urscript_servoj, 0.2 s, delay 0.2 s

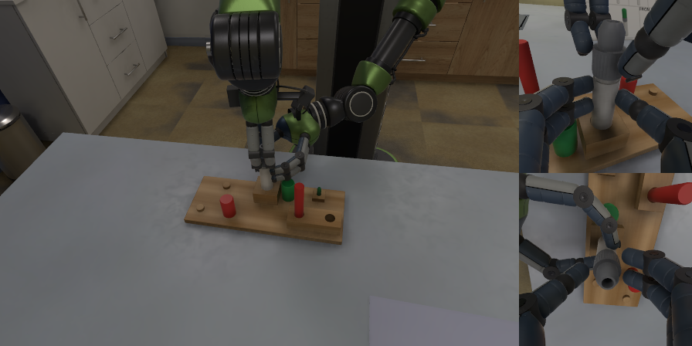R joints -22 46 26 -1 -111 -2, 584 -22 127, 0 1 -100, 92 39 1, 31, tips 0 -24 145, 12 23 146, -12 24 147. L joints -25 6 45 138 -40 -53, 576 -20 79, 97 -17 -16, -17 -98 0, 17, tips 0 17 145, 12 -18 146, -12 -17 146. Torso joints 737. Base. Camera 978 182 520, -62 -34 -71, -41 91 -8
servoj([-0.3760, 0.7962, 0.4591, -0.0094, -1.9421, -0.0294]) # right
rq_move(193) # right
set_thumb([0.000, -0.024, 0.145]) # right
set_index([0.012, 0.023, 0.146]) # right
set_middle([-0.012, 0.024, 0.147]) # right
servoj([-0.4329, 0.1061, 0.7768, 2.4105, -0.6974, -0.9250]) # left
rq_move(220) # left
set_thumb([0.000, 0.017, 0.145]) # left
set_index([0.012, -0.018, 0.146]) # left
set_middle([-0.012, -0.017, 0.146]) # left
set_torso([0.737])
set_base([0.000, 0.000, 0.0000])

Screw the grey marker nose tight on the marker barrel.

servoj([-0.4780, 0.6263, 0.7732, -0.5494, -1.8358, -0.9200]) # right
servoj([-0.4322, 0.1068, 0.7757, 2.4087, -0.6975, -0.9225]) # left
rq_move(250) # left
set_thumb([0.000, 0.002, 0.140]) # left
set_index([0.012, -0.005, 0.141]) # left
set_middle([-0.012, -0.006, 0.142]) # left
set_base([0.000, 0.000, 0.0001])
